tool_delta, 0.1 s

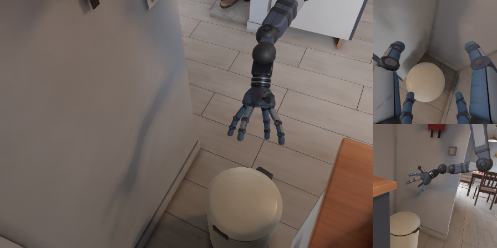R 125 845 530, -16 61 -78, -81 37 46, 150, tips 0 -86 147, 86 0 147, 0 86 147, -86 0 146. Base. Camera 1682, -8 82 57, 99 10 0

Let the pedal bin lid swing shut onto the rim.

R501500499500500500500t500500500i500500500m500500500r501500500 B500500500
